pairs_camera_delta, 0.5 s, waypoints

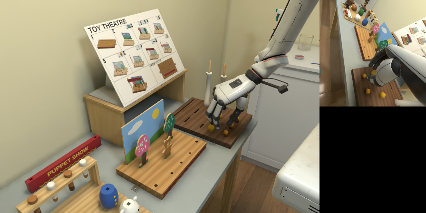R 246 64 968, -8 81 58, -97 6 -22, 28, tips 21 42 176, 33 91 178, 9 91 178, -14 57 94, -30 56 85. Base. Camera 610, -2 -86 -50

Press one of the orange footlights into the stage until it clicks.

position x=+18 y=+27 z=+13 rotation rx=-2.3 ry=-1.2 rz=-2.4 grip=+1 thumb thumb_x=+0 thumb_y=+0 thumb_z=+0 middle middle_x=+0 middle_y=+0 middle_z=+0 ring ring_x=+0 ring_y=+0 ring_z=+0 little little_x=+0 little_y=+0 little_z=-1
